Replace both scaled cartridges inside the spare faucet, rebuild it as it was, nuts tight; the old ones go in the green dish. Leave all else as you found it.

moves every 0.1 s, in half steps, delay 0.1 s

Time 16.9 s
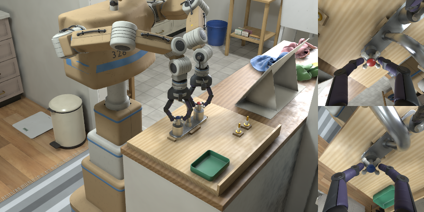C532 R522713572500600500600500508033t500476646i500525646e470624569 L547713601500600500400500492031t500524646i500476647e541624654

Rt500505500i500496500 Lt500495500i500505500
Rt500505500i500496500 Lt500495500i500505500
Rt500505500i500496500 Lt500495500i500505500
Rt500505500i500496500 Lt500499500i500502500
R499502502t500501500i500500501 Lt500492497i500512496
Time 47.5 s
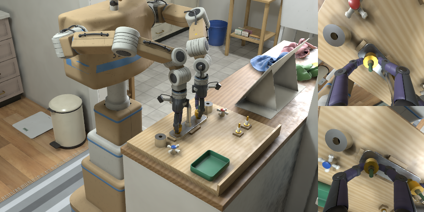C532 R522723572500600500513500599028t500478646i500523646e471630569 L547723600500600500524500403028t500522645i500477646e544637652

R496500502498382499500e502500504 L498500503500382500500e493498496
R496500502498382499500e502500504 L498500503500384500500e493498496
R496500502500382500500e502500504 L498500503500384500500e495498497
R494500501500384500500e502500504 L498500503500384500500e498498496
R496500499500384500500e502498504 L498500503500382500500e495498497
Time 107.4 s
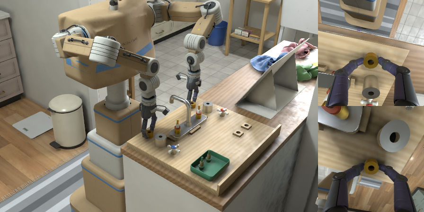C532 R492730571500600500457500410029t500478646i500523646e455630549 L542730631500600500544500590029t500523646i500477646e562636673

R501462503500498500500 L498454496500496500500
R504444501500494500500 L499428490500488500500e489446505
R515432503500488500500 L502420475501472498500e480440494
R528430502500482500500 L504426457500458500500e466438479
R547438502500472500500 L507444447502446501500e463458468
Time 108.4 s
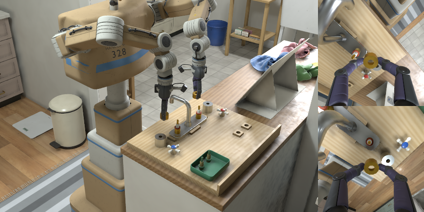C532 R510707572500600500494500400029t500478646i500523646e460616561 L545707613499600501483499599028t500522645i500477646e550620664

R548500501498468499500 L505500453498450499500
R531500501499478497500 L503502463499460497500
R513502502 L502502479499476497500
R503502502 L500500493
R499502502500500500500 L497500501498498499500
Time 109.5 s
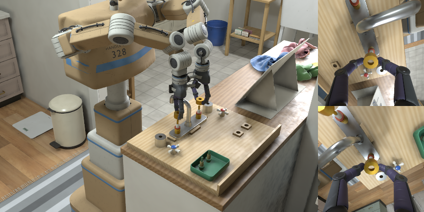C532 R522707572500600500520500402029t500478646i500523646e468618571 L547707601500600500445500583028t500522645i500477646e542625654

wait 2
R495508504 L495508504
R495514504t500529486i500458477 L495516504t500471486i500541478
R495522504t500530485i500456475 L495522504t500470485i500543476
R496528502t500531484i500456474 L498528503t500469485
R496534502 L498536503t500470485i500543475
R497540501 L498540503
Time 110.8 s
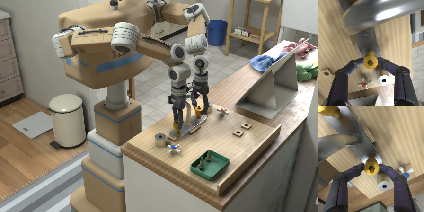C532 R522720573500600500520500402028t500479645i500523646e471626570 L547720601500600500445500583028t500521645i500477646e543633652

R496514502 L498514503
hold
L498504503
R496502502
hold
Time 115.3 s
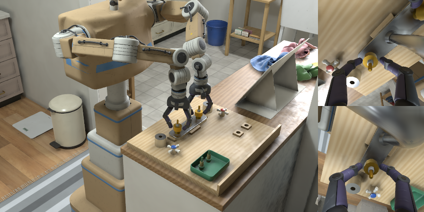C532 R522723573500600500598500481043t500470646i500529647e471636567 L546723601500600500402500480042t500530646i500471646e541629652

R497500501500380500500 L498502503500380500500
R496500502500380500500 L498502503500380500500
R496500502500380500500 L498502503501382498500
R497500501500380500500e501492506 L498502503501382498500
R497502501500378500500e502502501 L498500503500378500500e497502498
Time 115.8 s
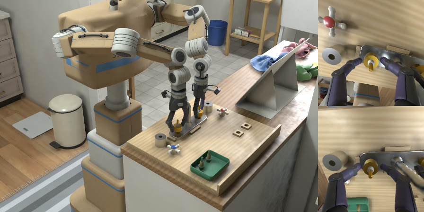C532 R522723573500600500563500577044t500470646i500530647e471630569 L547723601500600500470500405044t500530646i500470646e543636652

R497502501500380500500e502504501 L498500503500378500500e497492498
R496500502500382500500e502500504 L498502503500382500500e495494497
R496502502500378500500e502500504 L498502503500380500500
R496502502500380500500e501498506 L498502503500380500500e496502495
R497502501498380499500e503498507 L498502503500378500500e493494496
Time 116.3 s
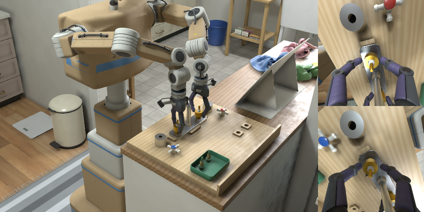C532 R522723573500600500460500592044t500470646i500530647e471630568 L547723601500600500571500429044t500530646i500470646e544637652

R498500503498380499500e501498506 L498500503500380500500e496492495
R498500503500378500500e502498504 L499500502500378500500e495496497
R497502501500378500500e502500504 L498502503500378500500e495496497
R497502501500378500500e502500504 L498502503500378500500
R497500501500380500500e502500504 L498500503500380500500e497502498
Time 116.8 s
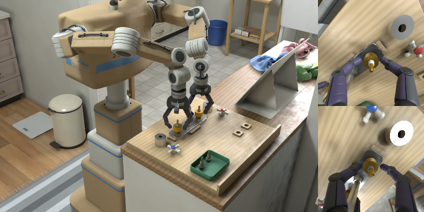C532 R522723573500600500400500507044t500470646i500530647e471630569 L547723601500600500595500531044t500530646i500470646e543636652

R498500503500380500500e502498504 L498500503500380500500e492496497
R498502503500378500500e502498504 L498502503500380500500e494494498
R497502501498378499500e502498504 L496502502500378500500e497496498
R497500501500380500500e501496503 L498502503500380500500e497496498
R497500501500378500500 L498500503500378500500
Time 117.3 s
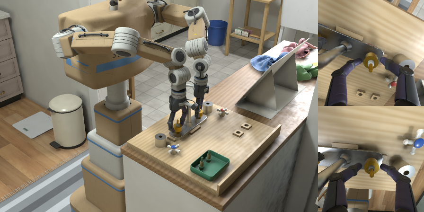C532 R522723573500600500447500415044t500470646i500530647e471630569 L547723601500600500517500598044t500530646i500470646e543637652

R497502501500386500500 L498500503500386500500e497498498
R497502501500428500500 L498502503500428500500
R497500501500472500500 L498502503498472499500
hold
hold
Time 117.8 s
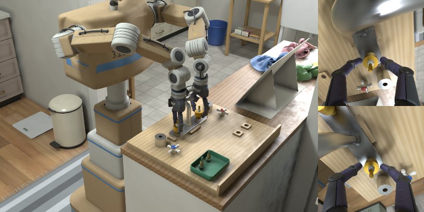C532 R522723572500600500521500402044t500470646i500530647e471627571 L547723601500600500444500583044t500530646i500470646e543637652

R499500502t500505500i500495500 L499498502t500496500i500505500
R499498502
Rt500505500i500495500 L496498502t500496500i500505500
R497500501t500505500i500495500 Lt500496500i500505500
Rt500504500i500495500 L498500503t500496500i500505500
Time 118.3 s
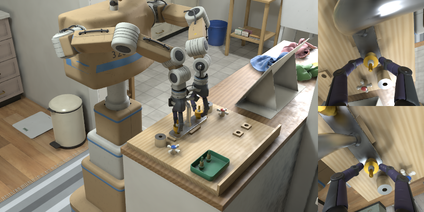C532 R522722572500600500521500402035t500475646i500526646e471627571 L546723601500600500444500583035t500526646i500475646e544636652

Rt500501500i500499500 Lt500496501i500499500
Rt500510497i500485495 Lt500497499i500507498
R497502501500504500500t500520492i500471488 L498502503500504500500t500487495i500523492
R497502501500520500500t500527488i500462481 L499502502500520500500t500478490i500536483
R496500502500542500500t500526488i500464482 L498502503500542500500t500475489i500538481
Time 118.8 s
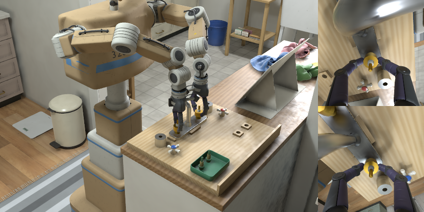C532 R522723572500600500519500402029t500477646i500523646e471627571 L546722601500600500446500584029t500523645i500477646e544636652

R496500502498574499500t500527488i500463481 L498500503500574500500t500474489i500538481
R497500501500600500500 L498500503500600500500
R497500501500614500500 L498500503500614500500
R496500502500618500500 L498500503500618500500e484472494
R496500502498618499500 L498500503500618500500
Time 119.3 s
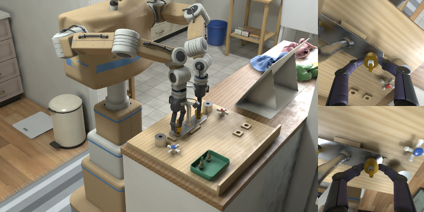C532 R522723572500600500444500417028t500478645i500522646e471631568 L547723601499600500522500598028t500522645i500478646e543633652

R496500502498618499500 L498500503498616499500e494488498
R496500502500616500500 L496500502498616499500e498502499
R496500502500616500500e503510502 L496500502500616500500e497502498
R496500502500616500500e502500504 L496500502500616500500e495498497
R496500502500616500500e503496507 L496500502500618500500e497498498
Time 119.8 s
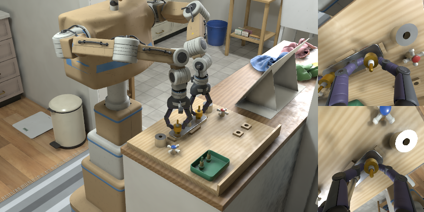C532 R522723572500600500400500510028t500478645i500523646e471636566 L547723601499600500596501529028t500523645i500478646e542630652

R496500502500616500500e503496507 L496500502498616499500e497498498
R496500502500616500500e504498505 L496502502498614499500e495500497
R496500502498616499500e502498504 L496500502500616500500e493500496
R496500502498618499500e504498505 L494500501501618498500e493502496
R496500502500618500500e503496507 L494500501498618499500e496504495
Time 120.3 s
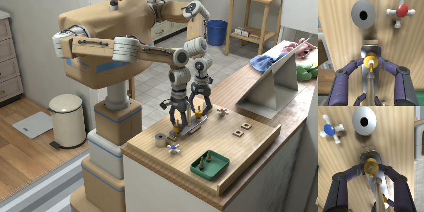C532 R522723572500600499458501591028t500478645i500523646e471636566 L547723601499600500573501431028t500523645i500478646e542630652

R496500502501618498500e503496507 L496500502500618500500
R498500503500616500500e503496507 L495502504500616500500e495498497
R496500502500618500500 L493500503498618499500e498500499
R498500503500616500500e504500505 L495500504500616500500e498502499
R498500503500618500500e501494506 L496500502500620500500e497498498
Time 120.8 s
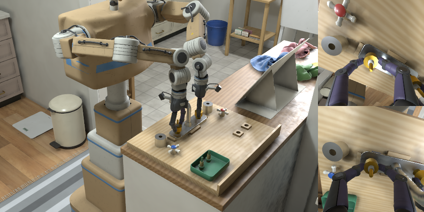C532 R522723572500600500559500581028t500478645i500522646e471636567 L547723601500600500476500403028t500522645i500478646e542630652

R496500502498616499500e503494507 L495500504500618500500e497500498
R496500502498616499500e502498504 L495500504500616500500e497500498
R496500502500616500500e502500504 L496502502500614500500e497500498
R496500502500608500500e502496504 L496502502500608500500
R496500502500572500500 L498500503500572500500
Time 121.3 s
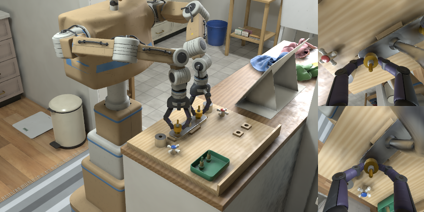C532 R522723572500600500599500489028t500478645i500523646e471636567 L547723601500600500404500473028t500522645i500478646e541630652

hold
L498500503500504500500
R496500502500500500500
Rt500520492i500471488 Lt500480492i500530487
R496502502t500507498i500489497 L498502503t500493498i500511497
Rt500499500i500501500 Lt500501500i500499500
Rt500497500i500503500 Lt500503500i500497500
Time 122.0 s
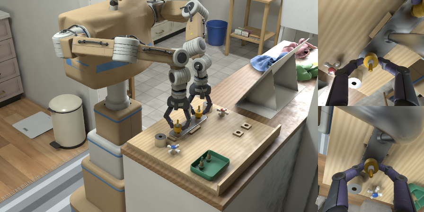C532 R522723572500600500595500468030t500477646i500523646e471636567 L547723601500600500400500494030t500523645i500477646e541629652

Rt500495500i500504500 Lt500505500i500496500
Rt500494500i500505500 Lt500507500i500494500
R499502502500492500500 L499502502500492500500t500505500
R499502502500452500500 L499502502500452500500i500497500
R497502501500408500500i500501500 L498502503500408500500
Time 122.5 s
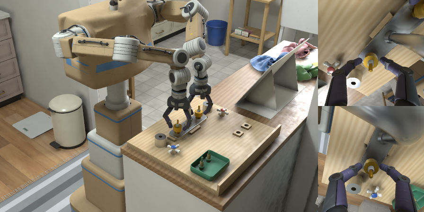C532 R522723572500600500597500474043t500470646i500529646e471636567 L546723601500600500401500488044t500531646i500470647e541629652

R496502502500386500500e499470509 L498502503500386500500
R496500502500378500500 L498502503500378500500
R496500502500380500500 L498500503500380500500
R497500501500380500500e501492506 L498500503500378500500
R497502501500380500500 L498502503500378500500e499512497
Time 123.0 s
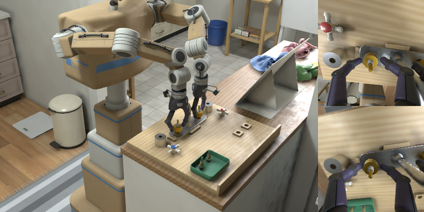C532 R522723572500600500571500571044t500470646i500530646e471630569 L546723601499600500461500408045t500531646i500470647e543635652

R497502501500382500500e501498503 L498502503500382500500e493504496
R496500502500378500500e502502501 L499502502501380498500e493498496
R496502502500382500500e502504501 L498502503500382500500e491498496
R497500501500378500500e502498504 L497500501500378500500e495494497
R496502502500378500500e502498504 L498502503500378500500e497498498
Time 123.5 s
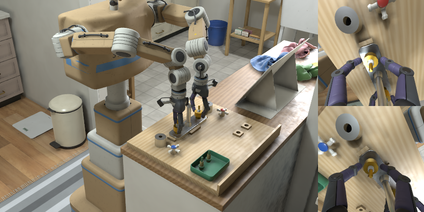C532 R522723572500600500471500596044t500470646i500530646e471630569 L547723601500600500563500422045t500531646i500470647e544637652

R498500503500380500500e502498504 L498500503500380500500e492498497
R498502503500380500500e502500504 L498502503500380500500e495500497
R497502501500380500500e502500504 L498502503500378500500e495500497
R497500501500380500500e502498504 L498502503500380500500e495498497
R497500501498378499500e501496506 L498500503500378500500e498496496
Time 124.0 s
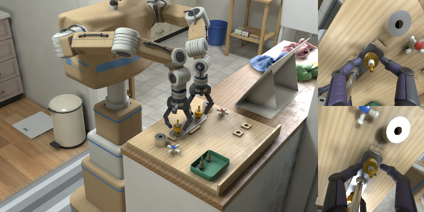C532 R522723572500600500402500519044t500470646i500530646e471630569 L547723601500600500598500521045t500531646i500470647e544637652

R499500502498378499500e502498504 L498500503499378502500e496496499
R496502502500380500500e502502504 L498502503499380502500e497498498
R496502502500382500500e502500504 L498502503500382500500e495500497
R497502501500380500500e501500503 L498502503500378500500e496502495
R497500501500380500500e502500504 L498500503500380500500e495498497
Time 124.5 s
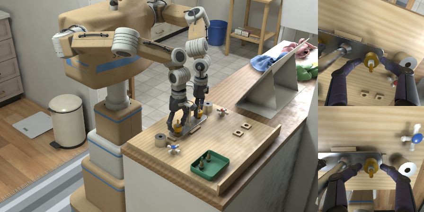C532 R522723572500600500439500421044t500470646i500530646e471630569 L546723601500600500526500597045t500531646i500470647e544637652

R499502502500382500500 L498500503499382502500e492496497
R498502503500388500500 L498502503499388502500
R496500502500426500500 L498502503500426500500
hold
R497502501500496500500 L496500502500496500500
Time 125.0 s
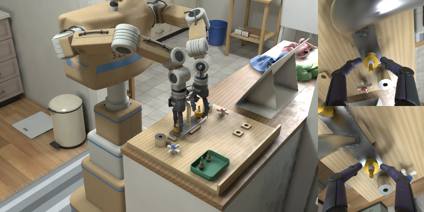C532 R522723573500600500521500402044t500470646i500530646e471628570 L547723601500600500444500583045t500531646i500470647e544638652

hold
L498502503
Rt500504500i500495500 Lt500496501i500505500
R497500501
Rt500504500i500495500 L497500505t500496500i500505500
Rt500504500i500495500 Lt500494500i500505500
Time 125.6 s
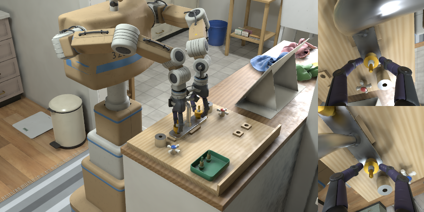C532 R522723572500600500521500402036t500473646i500526646e471628571 L546723601500600500443500582037t500527646i500473647e544638652

Rt500504500i500495500 Lt500494500i500505500
Rt500501500i500500501 Lt500495500i500501500
Rt500509497i500486495 Lt500495498i500508497
Rt500519493i500471488 Lt500485494i500524491
R497502501500504500500t500526489i500462480 L499502502498502499500t500476489i500536483
R499500502500520500500i500463481 L498500503498520499500t500474488i500538481
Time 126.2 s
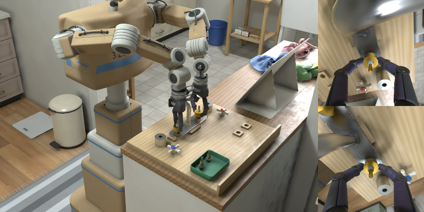C532 R522723572500600500520500402029t500477645i500522646e471628570 L546723601500600500444500583029t500522646i500477646e544638652

R499500502500542500500t500526489i500462481 L498500503500542500500t500474488i500538481
R499500502500572500500 L499500502501574498500e489476495
R497500501500600500500 L499500502501600498500
R497500501498614499500 L498500503500614500500
R496500502498616499500 L496500502500616500500
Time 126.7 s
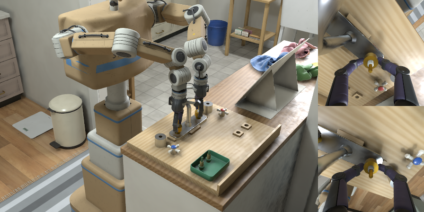C532 R522723572500600500462500408028t500477645i500522646e471630569 L547723601500600500500500600028t500522645i500477646e543634652

R496500502498618499500 L496500502500618500500
R497500501500614500500 L496500502500616500500
R497500501500616500500 L496500502500616500500e495494497
R496500502500616500500e504504505 L496500502500616500500
R496500502500618500500e503496507 L496500502500618500500e497500498
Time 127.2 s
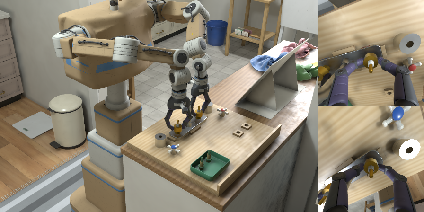C532 R522723572500600500401500488028t500478645i500522646e471636567 L547723601500600500587500549028t500522646i500477646e542630652

R496500502500618500500e503494507 L496500502498618499500e500502500
R496500502500616500500 L496500502498614499500e499506497
R496500502498616499500e504498505 L496500502501618498500e495500497
R496500502500616500500e503494507 L496500502501618498500e493500496
R496500502500616500500e503496507 L495500504500616500500e497498498
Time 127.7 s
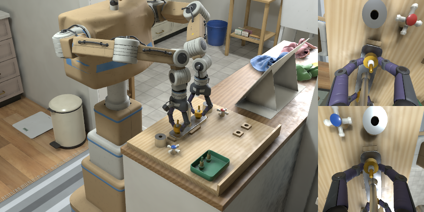C532 R522723572500600500440500580028t500477645i500522646e471637566 L547723601500600500586500448028t500522646i500477646e542631652

R496500502500620500500e503500507 L495500504500618500500e497498498
R496500502500618500500e503498507 L496500502500618500500e497498498
R496500502500616500500e503498507 L495500504500618500500e497498498
R496500502500616500500e503496507 L495500504498616499500e498500499
R496500502500616500500 L495500504498616499500e498500499
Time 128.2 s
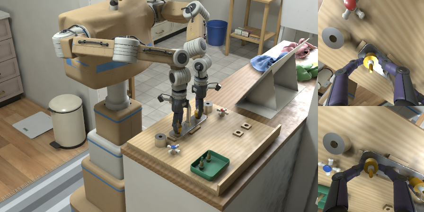C532 R522723572500600500540500591028t500477645i500522646e471636567 L547723601500600500497500400028t500522646i500477646e542630652

R496500502498618499500e504500505 L497500505500616500500e497500498
R496500502500616500500e503494507 L497500505500616500500e497498498
R496500502500618500500e503492507 L497500505500618500500e497498498
R496500502500616500500e504498505 L497500505500616500500e496496499
R496500502500610500500 L497500505500608500500
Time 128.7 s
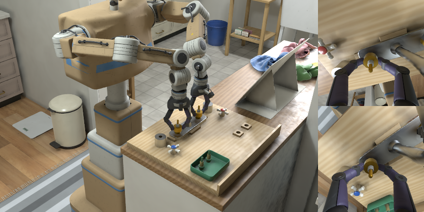C532 R522723572500600500600500510028t500477645i500522646e471636567 L546723601500600500411500454028t500522645i500477646e542630652

R496500502500572500500e502502501 L498500506500570500500
L499500504500528500500
hold
hold
hold
hold
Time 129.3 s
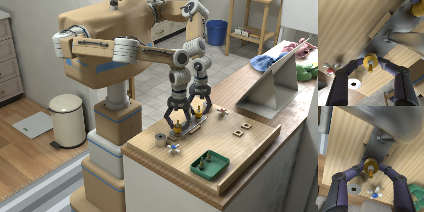C532 R522723572500600500595500468028t500477645i500522646e471637567 L546723601500600500400500494028t500522646i500477646e541629652

hold
R495498504
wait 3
R496500502t500513495i500479492 Lt500486495i500521493
R496502502t500499500i500499500 L499502504t500499500i500501500
Rt500498500i500502500 Lt500502500i500498500
Rt500496500i500504500 Lt500504500i500496500
Rt500494500i500506500 L498502503t500506500i500494500
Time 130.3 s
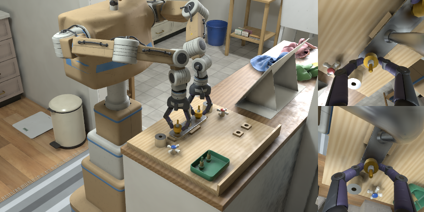C532 R522723572500600500595500468032t500476646i500524647e471637566 L546723601500600500400500494032t500524646i500476647e541629652

R498502503500492500500i500506500 L498502503500492500500t500506500
R498502503500454500500i500503500 L496502502500458500500
R497500501498410499500 L497502501500420500500t500501500
R497500501498386499500 L499500502500400500500
R496500502500380500500e501470513 L498500503500394500500
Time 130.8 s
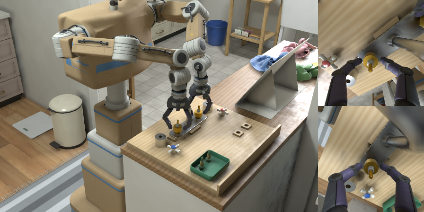C532 R522723572500600500600500500044t500470646i500530647e471635567 L546724601500600500406500466044t500531646i500470647e542630652

R496502502500380500500 L498502503500394500500
R497500501500382500500 L498502503500394500500
R497500501500384500500e503494507 L499502502500398500500
R496502502500384500500 L498502503500396500500
R496502502500382500500e502502504 L498502503500396500500e498504496
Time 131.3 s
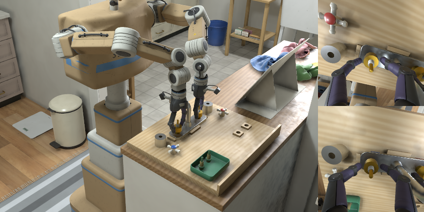C532 R522723572500600500547500588044t500470646i500530647e471630569 L546723601500600500474500404044t500530646i500470647e544636652

R498500503500382500500e504504505 L498500503500396500500
R497500501500384500500 L498500503500398500500e495498497
R497502501500384500500e503498507 L498502503500396500500e492492494
R497502501500380500500e502504504 L496502502500394500500e492490494
R496502502500382500500e504504505 L496502502500396500500
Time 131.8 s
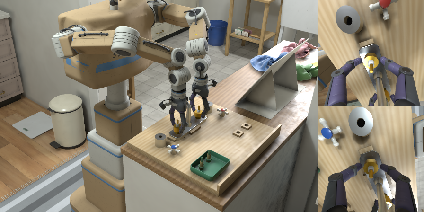C532 R522723572500600500445500584044t500470646i500530647e471629569 L547723601500600500564500423044t500530646i500470647e544637652

R497500501498382499500e502500504 L498500503500396500500e495500497
R499500502498382499500e501500503 L498500503499396502500e495496497
R496502502500382500500e502500504 L498502503499396502500e495496497
R496502502500380500500e502498504 L498502503500394500500e495498497
R497502501500382500500e502498504 L498502503500394500500e495498497
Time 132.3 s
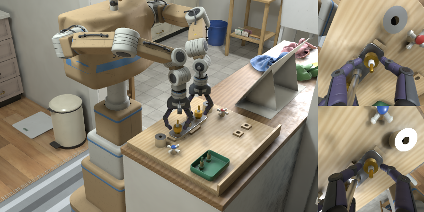C532 R522723572500600500400500492044t500470646i500530647e471630569 L546723601500600500600500506044t500530646i500470647e544637652

R497502501500382500500e502498504 L498500503500394500500e492496497
R498500503500380500500e502500504 L498500503499394502500
R498500503500390500500e502502501 L498502503499404502500e496500499
R497502501500432500500 L498502503500438500500
R497502501500474500500
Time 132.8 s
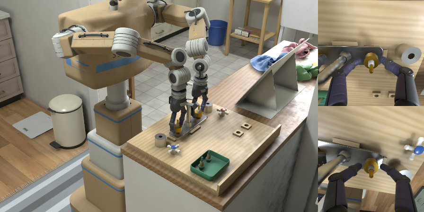C532 R522723572500600500458500409044t500470646i500530647e471630569 L546724601500600500554500584044t500530646i500470647e544637652

hold
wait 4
R497502501
hold
hold
R499502502500498500500t500504501i500495500 L501500503t500495500i500505500
